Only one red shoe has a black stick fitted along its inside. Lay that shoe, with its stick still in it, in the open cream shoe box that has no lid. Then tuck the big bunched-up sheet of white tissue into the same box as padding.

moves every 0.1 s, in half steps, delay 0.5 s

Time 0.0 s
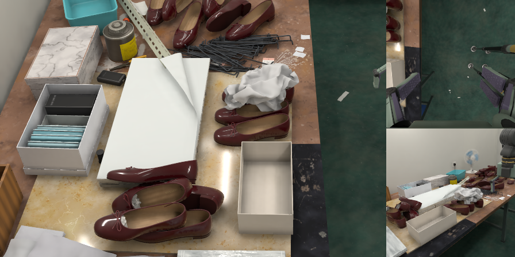C543 R617797598497600509600503501120e665766664

hold
R486500497498502504500
R464498495495504509494
R437498492492508516500
R412496491488512523493e479504498
R395494489485514528500e477504497
R388492490486514531495e472506497
R386490494488514532500e470508498
R386488495488514532495e470508498
R386486498488514532500e471508496
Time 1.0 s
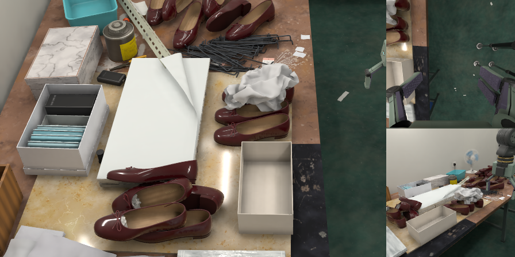C543 R608797597489599505599511497113e662767664

R386484503490512533495e471510496
R385482504492510534500e471512496
R389482506492510534494e471514496
R390480509494510533500e469512495
R386478511496510534494e467512494
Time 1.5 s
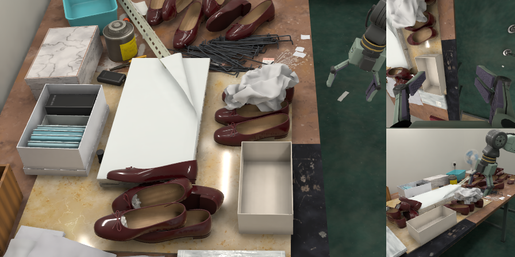C543 R579794595464593497592535482102e654768663

R388478512497508537500e468514493
R392476514497506537493e470518493
R389474515499504538500e466518492
R392474514503502538492
R393472512507500539500
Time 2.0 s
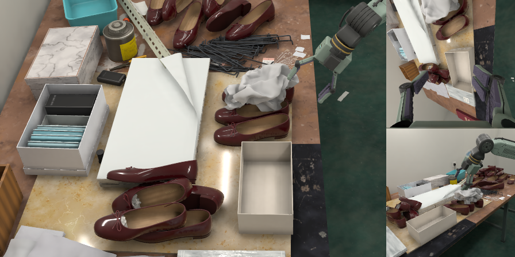C543 R549790596440580496577557471093e645770661

R393472511508498538492e459528488
R400474507509494539500e462528487
R407478502514492539492e462532487
R415482495518490536500
R422486489519486532493
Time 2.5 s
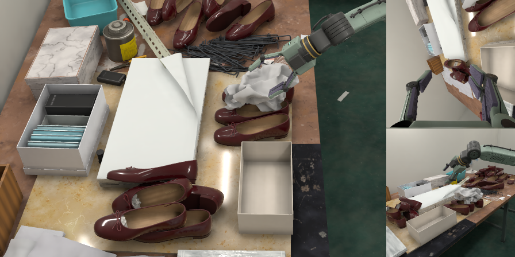C543 R520784599418557498554578468078e636774659

R431492485520484531500
R438498480524482528493
R446504470526480524500
R454510467525478522493
R460520464527478518500
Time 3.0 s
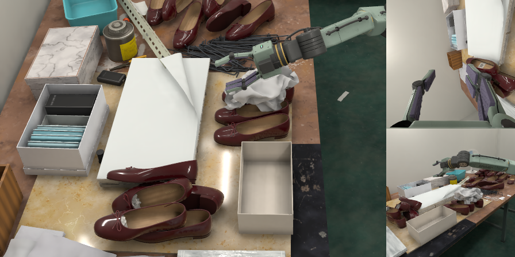C543 R495778600404529497529594481066e625782655

R465528464528478515495
R470534462530476511500
R478538464529476508500
R482544466530478507500
R484552465532478503497
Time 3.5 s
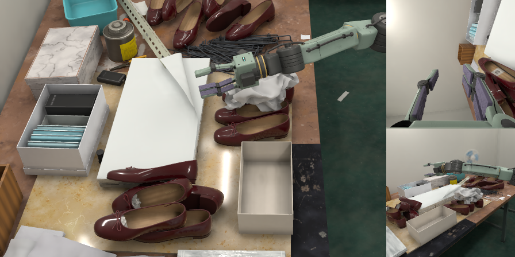C543 R480779593402510483510599505052e616789650

R488558467531478500500
R492560471532478499500
R494564477531478496500
R496566482532480494500
R499570488533482492500
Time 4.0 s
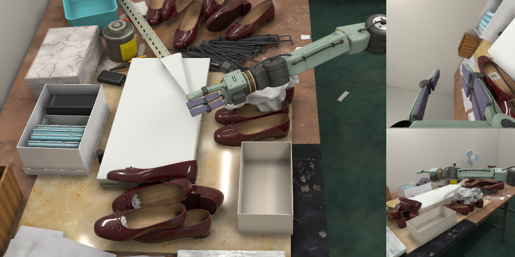C543 R473789583406509466497595532048e612788646

R502572492534482490500
R503570495532484490500
R503566499532486490500
R504558502527488491500e485490468
R504544502520492492500e489502483
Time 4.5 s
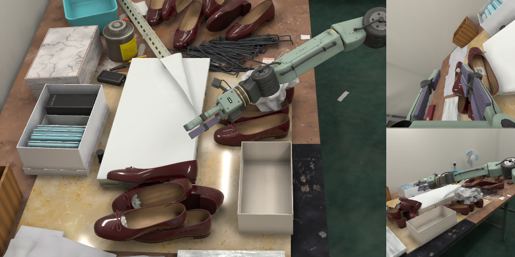C543 R471806576415523453490582557046e608775636

R504528502512496495500
R501508498505498498500
hold
hold
R497502501
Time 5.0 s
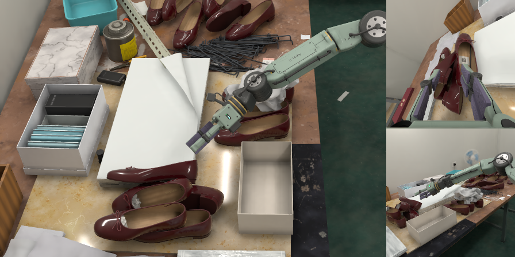C543 R472823576424542451487565575046e603768625

R483510498
R466518496498498499500e473538482
R454526492498496499500e464556475
R452528493e462566474
R460522491500498500500e470554471
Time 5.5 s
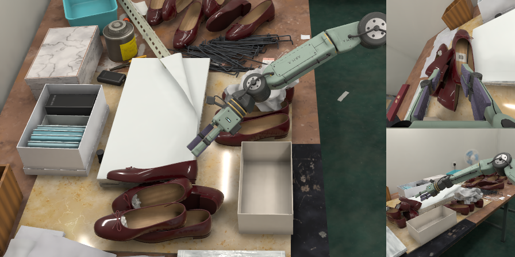C543 R472825576425545451487562577046e602768624

R468518488e475542469
R473516486500500500500e479538471
R474516485e481538470
R476514485e484532469
R479512485e484532469
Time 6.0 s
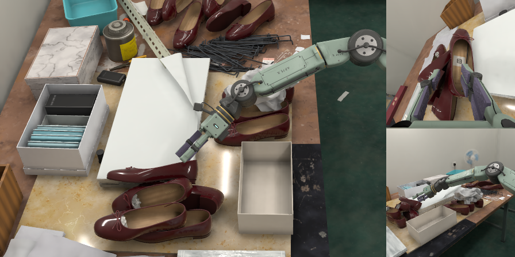C543 R463830574427545449485563577046e595779619

R487508491
hold
hold
R500498500500500500460
R500500500500500500460
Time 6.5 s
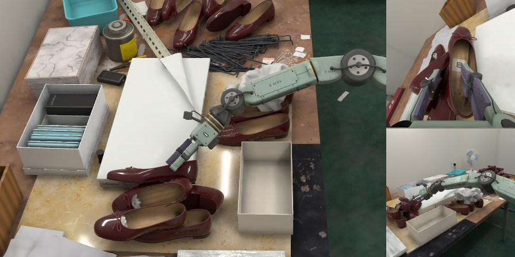C543 R456835571427545449485563577046e589789610

R500500500500500500460
R500500500500500500460
hold
hold
hold
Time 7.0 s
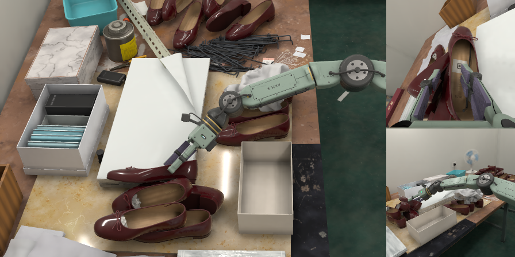C543 R454835570427545449485563577043e588792608

hold
hold
hold
hold
hold
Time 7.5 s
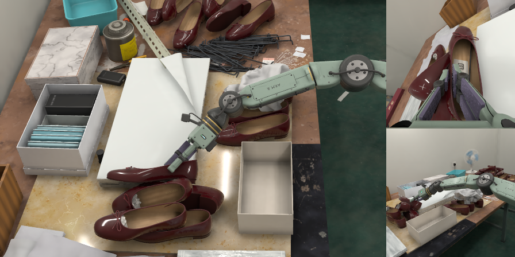C543 R454835570427545449485563576007e588792607

hold
R501500503
R500498504
R502496505502500501500
hold
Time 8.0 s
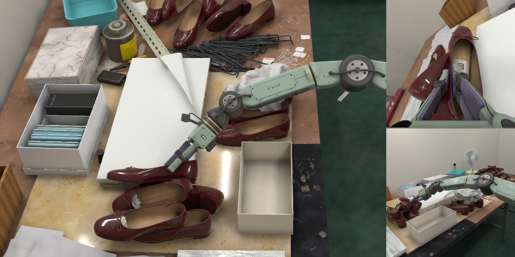C543 R454835570427545449486563576007e588792607

R502494505
R503494504
R503492504
R501492503
R501490503
R502486501502498501500
R505470507503494504500
R510452512504490505500
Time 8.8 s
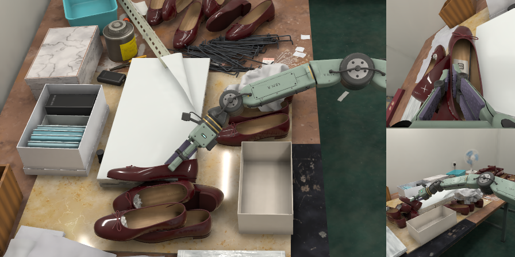C543 R455834570427545449486563576007e589791608

R516434517508484506500
R523426516511478505500
R530428515513474509500
R539440511515472510500
R548454507515470510500
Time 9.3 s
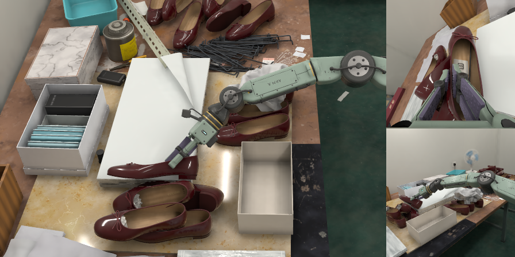C543 R456831571428546448484562577007e589789609

R552468500516468508500
R552474500517468511500
R552474500517468511500
R555474499516468508500
R555474499516468508500
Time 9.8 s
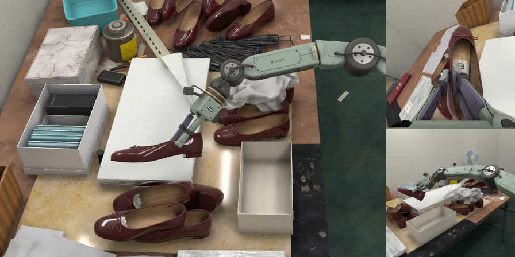C543 R462814575436547440465552578006e592781613

R555474499517466511500
R554476500517466511500
R554480500516466508500
R554486500516468508500
R555492499515468510500e516494522
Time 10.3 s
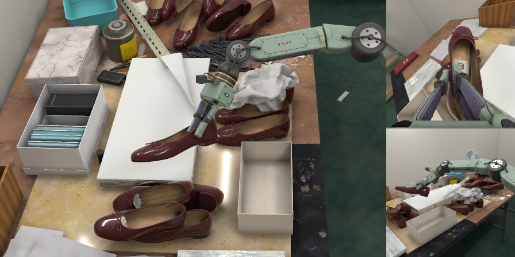C543 R476806576450553431440536571006e597774620

R554502500517468511500e515498523
R554514500517466511500e515500523
R554520500516468508500e514502525
R554526500516468508500e511510526
R553528502516468508500e512510524
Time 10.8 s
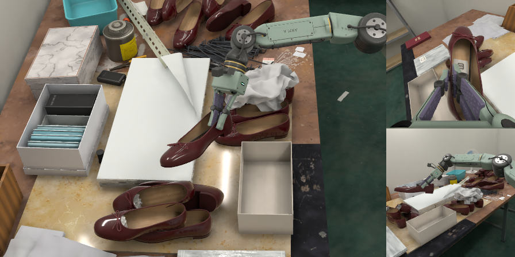C543 R490801576467560427418520554006e601769623

R554528500515468510500e515512528
R554526500515468510500e516510526
R555526503517468511500e514508525
R553526502516468508500e514506521
R551526501516470508500e511510522
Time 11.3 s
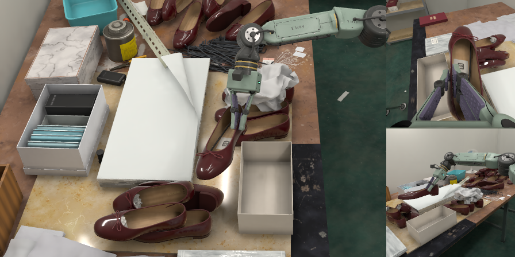C543 R505804576482569430405506530006e605769630

R546524503514472507500e513506518
R536518500510478507500
R524510501507484504500
R513504500
R504500500
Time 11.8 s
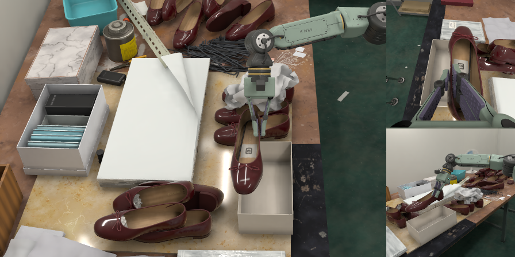C543 R519812577495578438400494501006e609771636

R500500500499500502500
hold
hold
R495518502500502500500
R487538503500504500500
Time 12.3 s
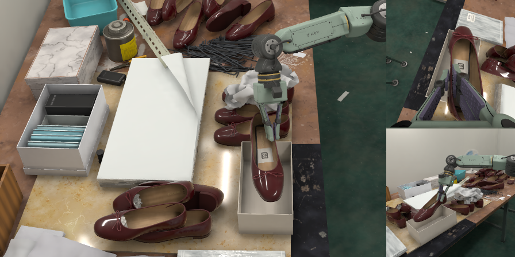C543 R527816577501584446402490483006e612771639

R486554502499506502500
R487556500499506502500
R489554499497504501500
R490552497497504501500
R493550496495504502500e496524507
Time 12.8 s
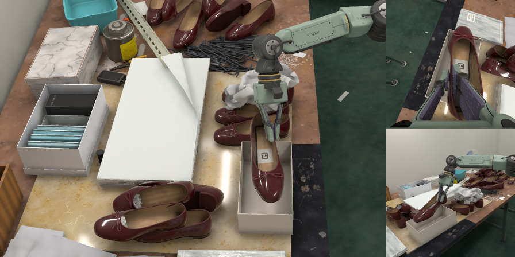C543 R527818577501584446402490483006e612772640

R497546496493502501500
R497538501493500501500
R496532503493500501500
R499528502493500501500
R499528502491500500500
